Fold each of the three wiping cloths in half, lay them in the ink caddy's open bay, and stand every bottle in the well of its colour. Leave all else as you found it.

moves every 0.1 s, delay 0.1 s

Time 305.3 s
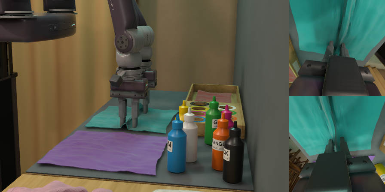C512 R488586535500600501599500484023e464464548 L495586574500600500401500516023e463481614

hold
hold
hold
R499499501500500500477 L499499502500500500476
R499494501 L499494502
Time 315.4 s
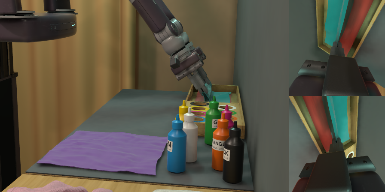C512 R547574592556582491581443486002e466477592 L554574631556582491419557514002e474478654

R490509501 L490509502
R493506501 L492506502
L496502501
R497500500
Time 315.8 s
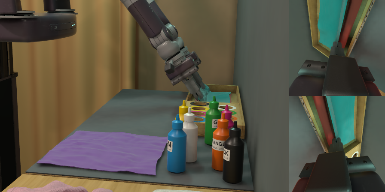C512 R544578592557582491581443486002e462481592 L550578632556582490419557514002e471482655

hold
hold
R501497499500500500512 L501498500500500500512
R503496499 L502496500
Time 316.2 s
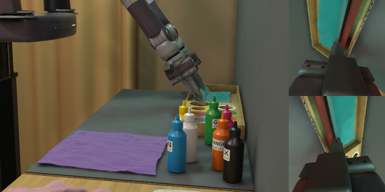C512 R543578592556582491581443486002e462481592 L550578632556582490419557514002e471482655

R501495500 L500494500
R497492500 L497492500
R493488501 L493489501
R490486502 L490486502
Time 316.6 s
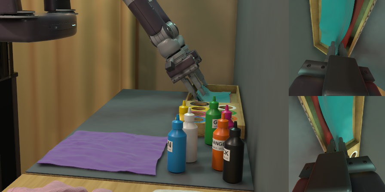C512 R544576592556582491581443486014e463479592 L550576632556582490419557514014e471480655

R487484502 L488483502
R485482502500500500506 L486482502500500500506
R483481501500500502500 L483481501500500502500
R480480500500500505514 L479480500501500505508
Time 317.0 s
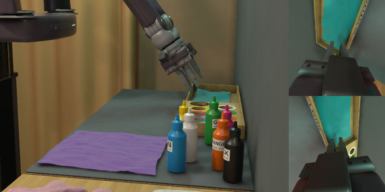C512 R538569593556582491581443486020e458473592 L545569633556582490419557514020e466474656

R476479499501500509500 L476479498501500508500
R471478497502500512512 L472479497502500512512
R468478495503500514500 L468478496503500515500
R466478494503501516505 L466478496503500516505
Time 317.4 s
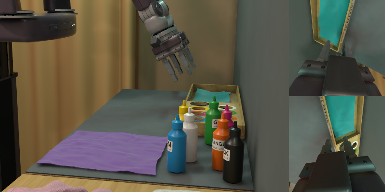C512 R528560592545589493588454485040e458457592 L535560632545589492412546515041e467458654

R469482495502501514500e511473498 L469482496503500514500e504468492
R476488497501500511500 L476487497502500511500
R485492500501499506500 L485492498501500507500
R493497501501500503500 L493497499
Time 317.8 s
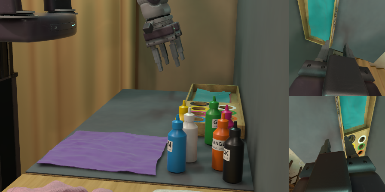C512 R517553590529596495594471484045e461441590 L524553630529596495406529516046e469443651

hold
R500500500
hold
hold
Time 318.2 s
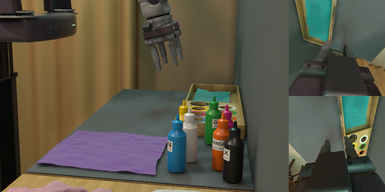C512 R517553591527596495595473484045e461441590 L523553630527596496405528516046e469442651

B500498500
B499492500
B498482500
B496470500
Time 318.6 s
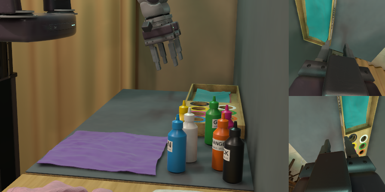C512 R516553589527596495595473484045e460440588 L523553629527596495405528516046e469442649

B495459500
B493451500
B493444500
B492439500
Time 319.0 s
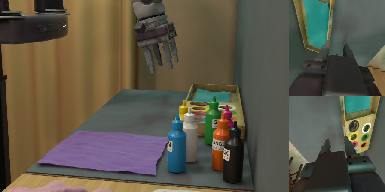C512 R510553571527596495595473484045e456440572 L517553610527596496405528516046e464442633

B492435500
B491434500
B491434500
B492436499
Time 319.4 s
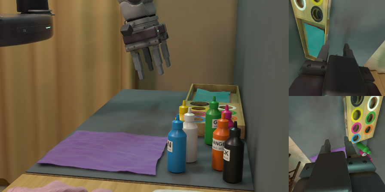C512 R502553544527596495595473484045e448440546 L509553583527596496405528516046e456442607

B492440499
B493447500
B494455500
B496464500
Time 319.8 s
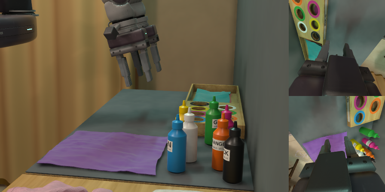C512 R495553519527596496595472483045e440441521 L501553559527596496405528516046e448442582

B497474500
B498485500
hold
hold
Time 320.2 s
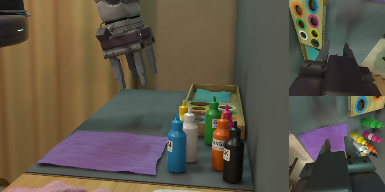C512 R492553510527596496595473483045e437441510 L499553549527596496405528516046e445442571

hold
hold
hold
R496502491500500501500 L496502491500500501500
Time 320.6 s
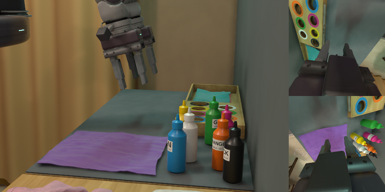C512 R492553511527596495595472484045e436440510 L499553551527596495405528516046e445442571

R493505483501500503503 L493505483501500503503
R489509474501500504500 L490509474501500504500
R486513468501500505503 L487512467501500505500
R485514464501500506500 L486513464501500506500
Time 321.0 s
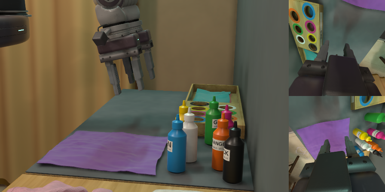C512 R489556502523597496596477483049e438441505 L496556542523597497404523516049e445445566

R485513463501500507500 L486513463501500506503
R486512464501500506500 L486513464500500506500
R486512464501500506503 L486513464500500506500
R485513465500500506500 L486513465501500507500
